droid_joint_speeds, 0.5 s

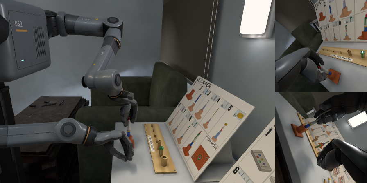R joints -26 11 -30 111 -34 -20 9, 468 -121 52, 56 -14 -82, 74 52 42, 0, tips 17 41 123, 24 52 124, 6 50 124, -13 51 121. L joints 87 28 -106 110 67 -94 165, 470 26 114, 0 -1 -100, -50 -87 1, 24, tips 16 -26 123, 25 -67 125, 6 -67 124, -13 -40 67. Torso joints 666. Base. Camera 503 -678 466, 0 95 -30, 100 1 3

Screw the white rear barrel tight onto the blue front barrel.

[0.00, 0.00, 0.00, 0.00, 0.00, 0.00, 0.00, 1.00, 0.000, 0.000, 0.000, 0.000, 0.000, 0.000, 0.000, 0.000, 0.000, 0.000, 0.000, 0.000, 0.01, 0.01, -0.02, 0.03, -0.05, 0.03, -0.05, 0.89, 0.000, -0.011, 0.000, -0.003, 0.020, -0.001, 0.000, 0.014, 0.000, 0.000, 0.000, 0.000, 0.000, 0.000, 0.000, 0.000]
